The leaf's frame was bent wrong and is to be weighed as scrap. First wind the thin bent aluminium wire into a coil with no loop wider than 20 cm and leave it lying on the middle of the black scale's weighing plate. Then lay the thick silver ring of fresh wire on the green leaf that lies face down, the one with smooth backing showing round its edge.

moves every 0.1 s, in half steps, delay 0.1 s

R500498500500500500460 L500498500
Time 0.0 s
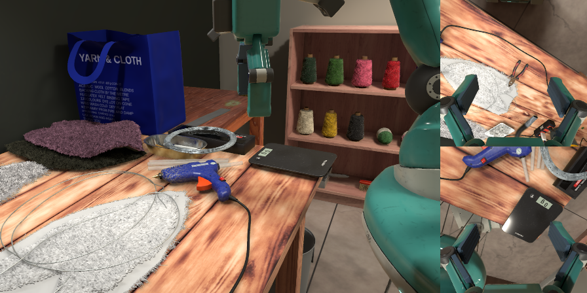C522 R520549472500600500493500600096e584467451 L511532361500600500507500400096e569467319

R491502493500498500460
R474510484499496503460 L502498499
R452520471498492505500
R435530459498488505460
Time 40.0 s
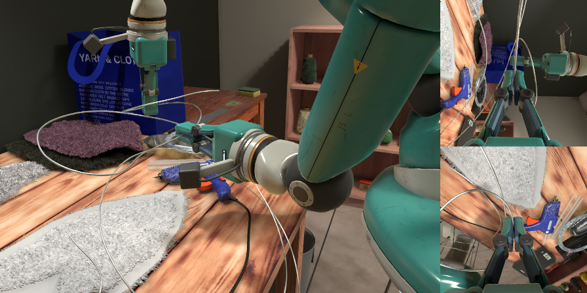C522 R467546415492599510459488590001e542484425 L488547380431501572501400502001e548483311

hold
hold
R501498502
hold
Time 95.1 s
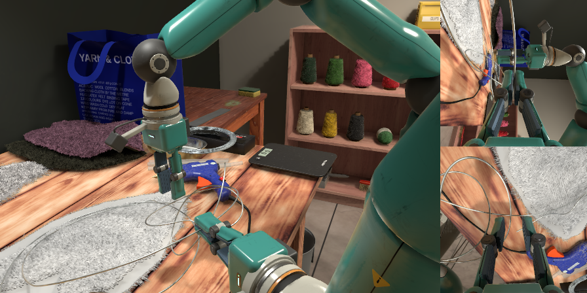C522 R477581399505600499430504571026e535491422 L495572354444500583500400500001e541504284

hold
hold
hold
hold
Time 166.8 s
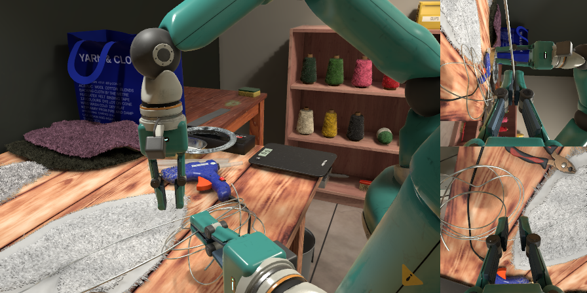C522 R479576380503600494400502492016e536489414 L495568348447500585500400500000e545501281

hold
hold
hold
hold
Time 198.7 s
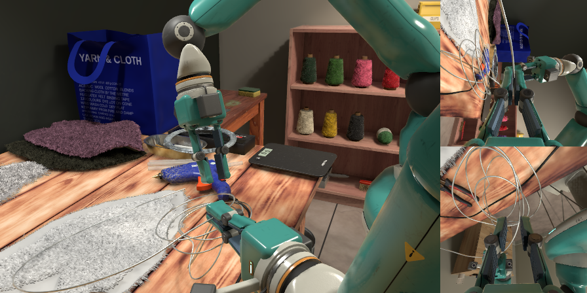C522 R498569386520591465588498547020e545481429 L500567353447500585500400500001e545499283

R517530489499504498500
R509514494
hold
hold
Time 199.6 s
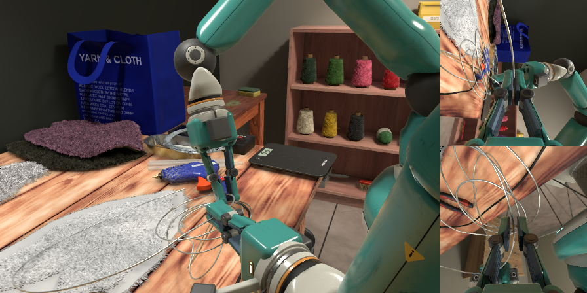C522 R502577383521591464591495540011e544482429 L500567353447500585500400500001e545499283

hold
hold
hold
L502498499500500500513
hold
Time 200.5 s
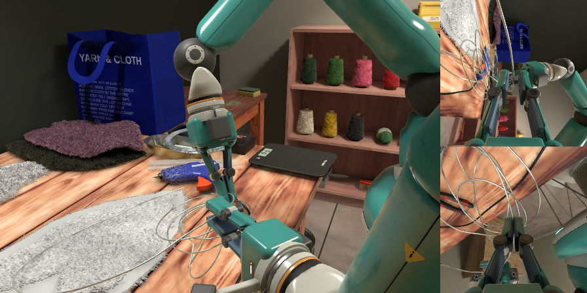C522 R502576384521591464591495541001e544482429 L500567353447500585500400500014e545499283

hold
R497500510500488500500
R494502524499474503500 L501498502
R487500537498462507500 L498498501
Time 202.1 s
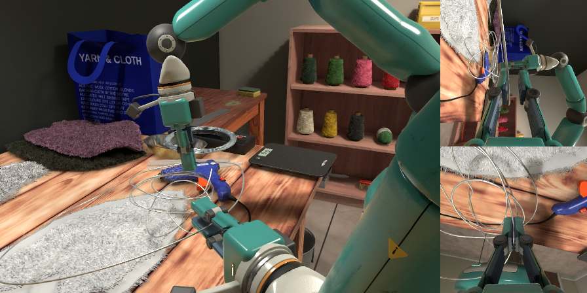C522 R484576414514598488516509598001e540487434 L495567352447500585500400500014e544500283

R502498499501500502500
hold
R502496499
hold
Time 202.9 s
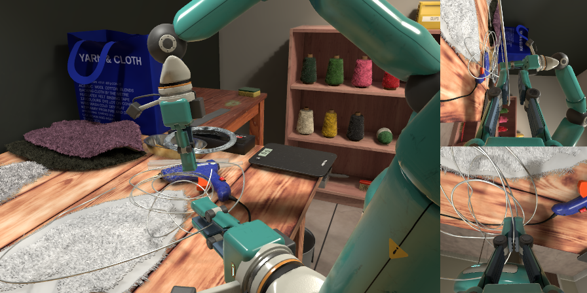C522 R484576414513599489516509598001e540487434 L495567352447500585500400500014e544500283

L525496460503500501500
L521496470
L507498491
L501498502
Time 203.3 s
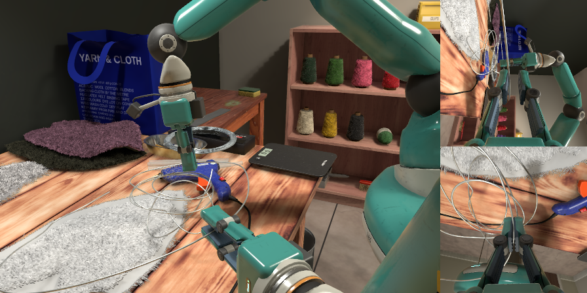C522 R484576414513599489516509598001e540487434 L498567346447499585500400499014e547500279

hold
hold
hold
hold
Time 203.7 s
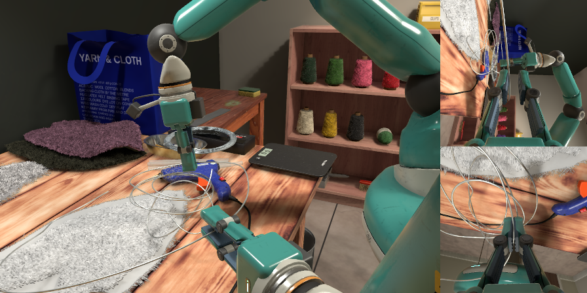C522 R484576414513599489516509598001e540487434 L498567346447499585500400499014e547500279

hold
L502498499500500500486
hold
hold
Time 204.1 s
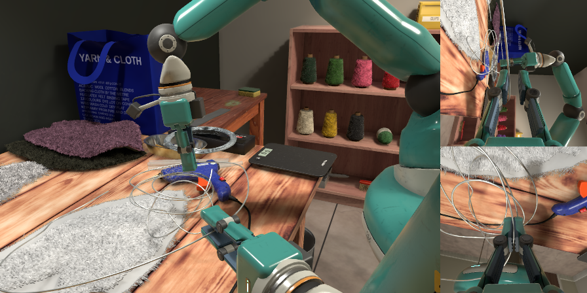C522 R484576414513599489516509598001e540487434 L498567346447499585500400499013e547500279

hold
hold
hold
hold
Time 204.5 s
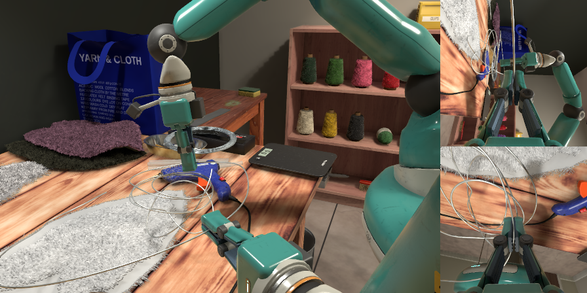C522 R484576414513599489516509598001e540487434 L498567346447499585500400499000e547500279

hold
hold
R488498492499480503500
R470500479500458504500
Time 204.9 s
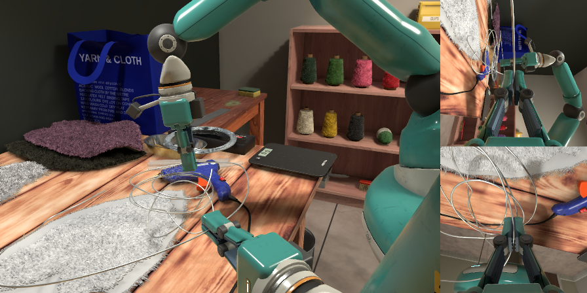C522 R484576414513599489514509599001e540487434 L498567346447499585500400499000e547500279

R455502462500434506500
R447502448500414511500
R450504438499406513500
R455504434498404516500 L502496499
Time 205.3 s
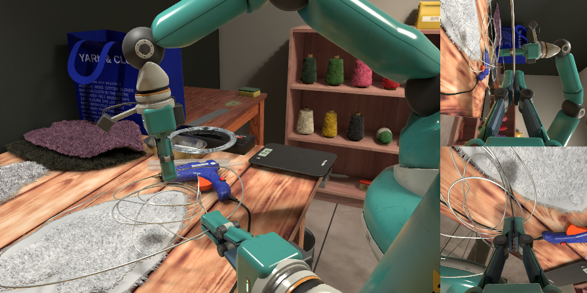C522 R475577406512599494469509595000e534494426 L498567346447499585500400499000e547500279

R461502434495404515500
R467502433492404514500
R476502432490404513500
R484500433489404511500
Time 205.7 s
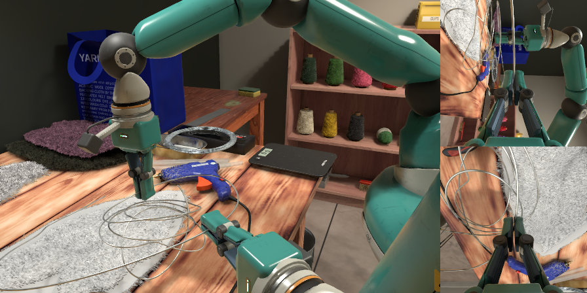C522 R465578389504600496410505542002e529500415 L498567346447499585500400499000e547500279

R501496442488404507500
R516494453487402505500
R531492464488402503500
R543488472489402500500
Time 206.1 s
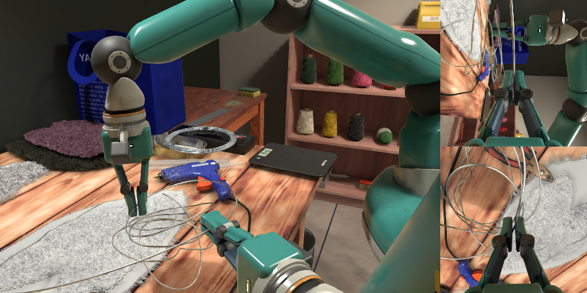C522 R465578378504600491402502481003e528502409 L498567346447499585500400499000e547500279

R548488479489402500500
R551488487490402502500
R551488493489402504500
R550488496488406507500
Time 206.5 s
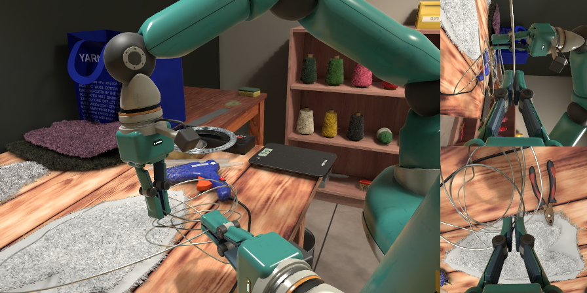C522 R477576373511599489447496415003e531497409 L498567346447499585500400499000e547500279

R540490499490424506500
R529494502491444506500
R514496503494468502500
hold
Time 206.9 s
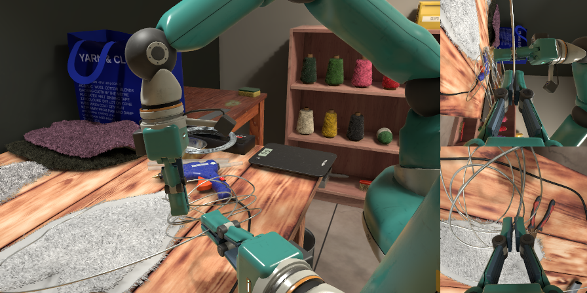C522 R484575373512599488492489401003e536490411 L498567346447499585500400499000e547500279

R500496500500496500500
R502498499
hold
hold
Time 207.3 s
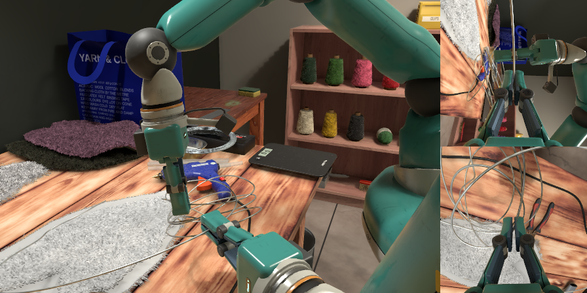C522 R484575373513598488496488401003e536490411 L498567346447499585500400499000e547500279

R500496500500496500500
hold
R501498502500502500500
R499498509504526499500
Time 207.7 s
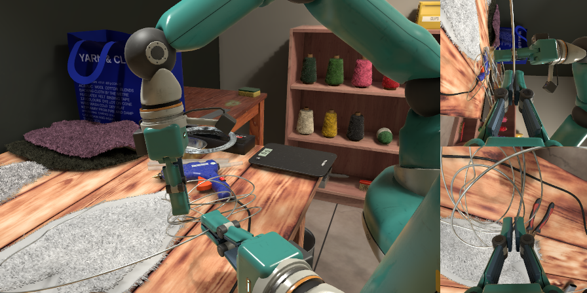C522 R484575373513598488496489401003e536490411 L498567346447499585500400499000e547500279

R498498518509554496500
R498498529512576493500
R501498534512592491500
R501498536510598494500
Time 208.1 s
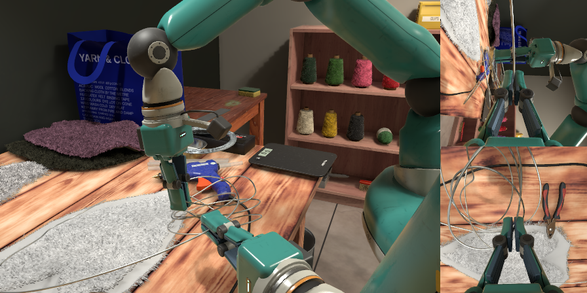C522 R484575377512599489460495409002e536490413 L498567346447499585500400499000e547500279

R505498539508598499500
R510498541509598501500
R512498542509596501500
R513498540508584499500
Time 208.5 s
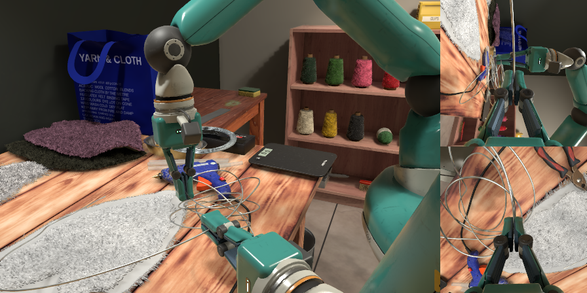C522 R484575385506599489408501462000e539486420 L498567346447499585500400499000e547500279

R512496532508568499500
R507496519506540500500
hold
R503498501502502499500
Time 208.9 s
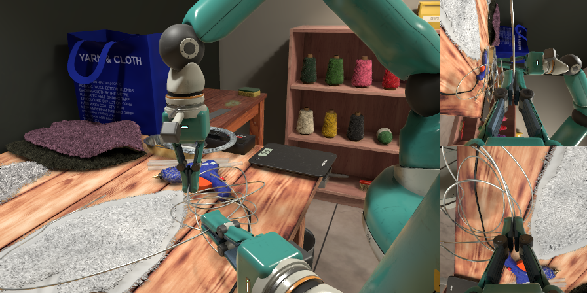C522 R487575392501600493401502511000e543482423 L498567346447499585500400499000e547500279

hold
R502496499
hold
R502498499498500501516
hold
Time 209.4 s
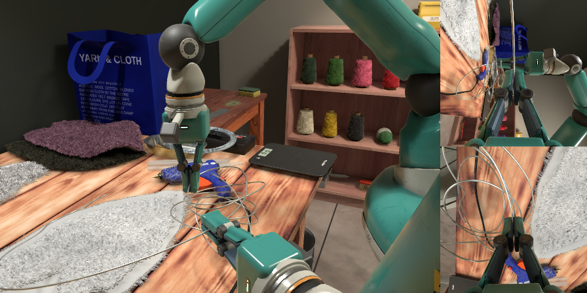C522 R487575392502600494401502512000e543482423 L498567346447499585500400499000e547500279

hold
R500496500
hold
hold
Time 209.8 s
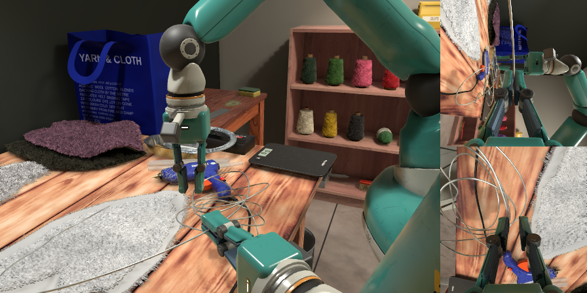C522 R487575392501600493401502512016e543482423 L498567346447499585500400499000e547500279

hold
hold
hold
hold
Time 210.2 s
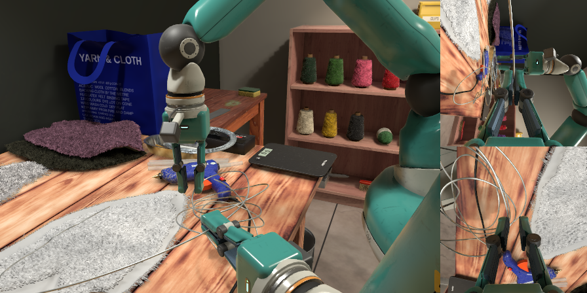C522 R487575392501600493401502512016e543482423 L498567346447499585500400499000e547500279

hold
hold
hold
hold
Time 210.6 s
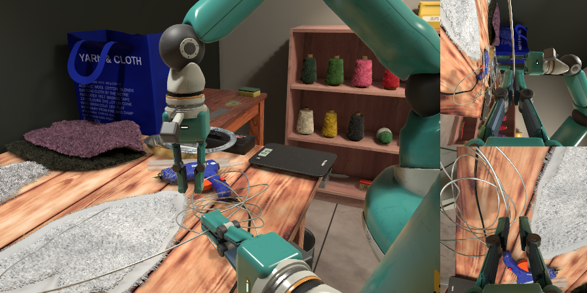C522 R487575392501600493401502512016e543482423 L498567346447499585500400499000e547500279

hold
hold
hold
R510494498499502498500
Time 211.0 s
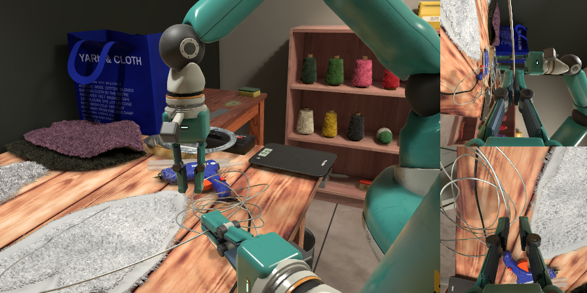C522 R487575392501600493401502512016e543482423 L498567346447499585500400499000e547500279

R517490500499504498500
R515478500
R511470500
R506478500
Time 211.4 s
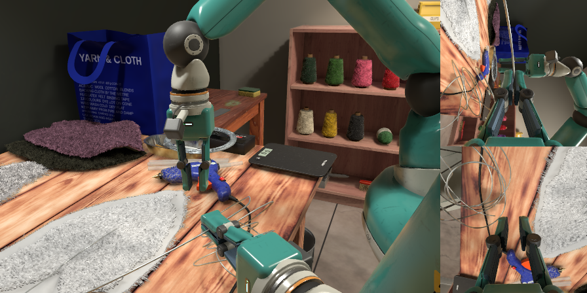C522 R489573392502600492401503514017e545480424 L498567346447499585500400499000e547500279

hold
hold
hold
R503496501
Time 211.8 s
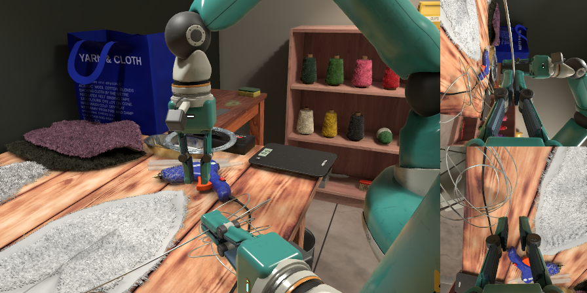C522 R490571392502600492401503514017e546479424 L498567346447499585500400499000e547500279

hold
hold
hold
hold
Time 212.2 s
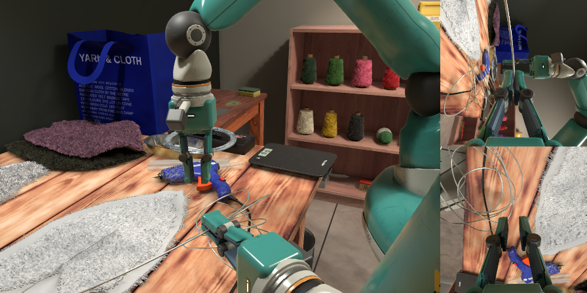C522 R490571392502600492401503514017e546479424 L498567346447499585500400499000e547500279

hold
hold
hold
hold
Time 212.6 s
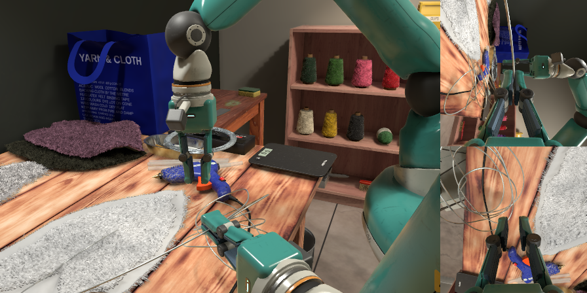C522 R490571392502600492401503514017e546479424 L498567346447499585500400499000e547500279

hold
hold
hold
hold
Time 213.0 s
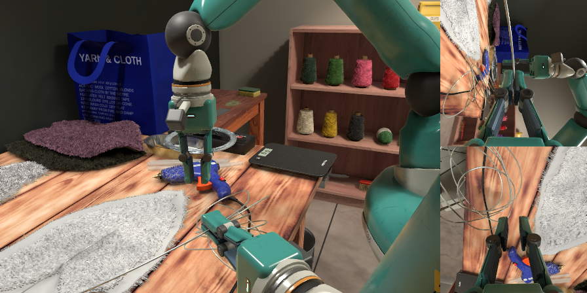C522 R490571392502600492401503514017e546479424 L498567346447499585500400499000e547500279

hold
hold
hold
hold
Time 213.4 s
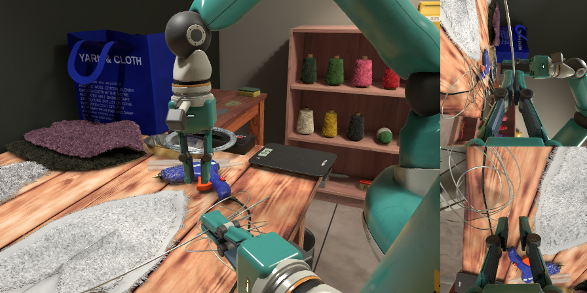C522 R490571392502600492401503514017e546479424 L498567346447499585500400499000e547500279

hold
hold
hold
R495484504500500500504
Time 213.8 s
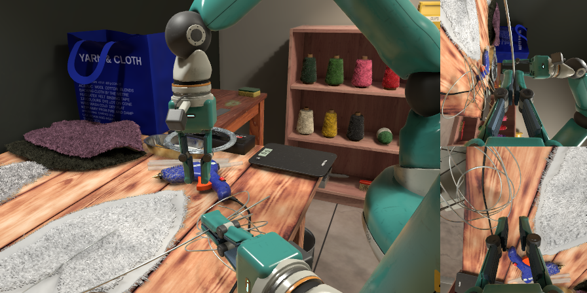C522 R490571392502600492401503514017e546479424 L498567346447499585500400499000e547500279

R489470511
R487458516499510498500
R489454515499524496500
R501470504497554493500
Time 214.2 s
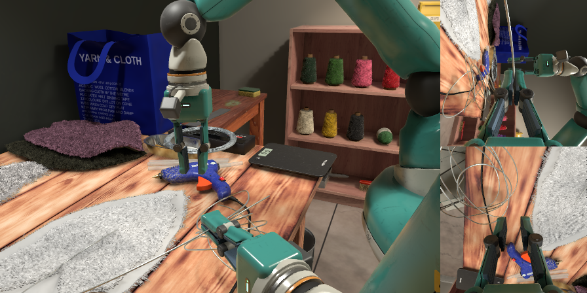C522 R488566394502600492402504517021e547479425 L498567346447499585500400499000e547500279

R519492493495584487500
R527504487495598483500
R527504487497598482500
R527502487496598480500
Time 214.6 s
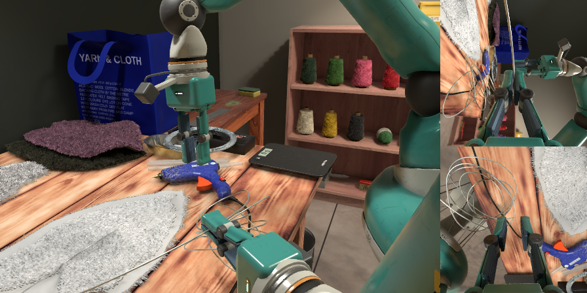C522 R490563393505599487426513566021e548477427 L498567346447499585500400499000e547500279

R525502488496598478500
R526502490499598475500
R528502489501598474500
R527502487501596474500
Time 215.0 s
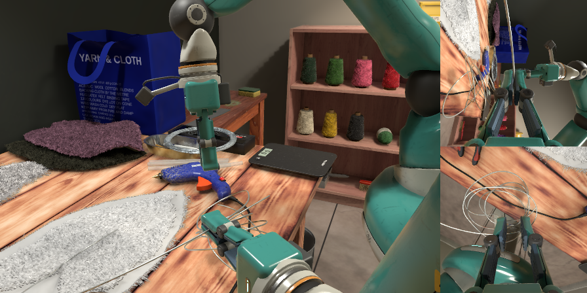C522 R496564391510597479494521598021e550476428 L498567346447499585500400499000e547500279

R527504487501596470500
R527504487502596467500
R525502488504594466500
R527502487504594466500
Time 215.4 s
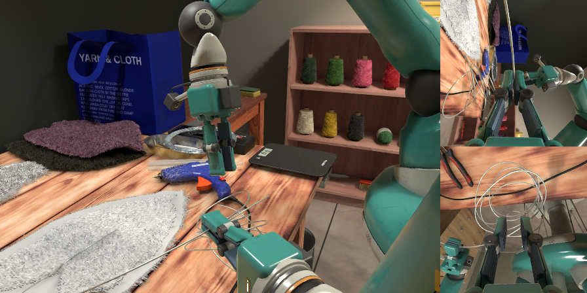C522 R502565388513595472565513575021e552475430 L498567346447499585500400499000e547500279

R529506486506592465500
R531524481505576468500
R532540477504556477500
R527540481501530487500
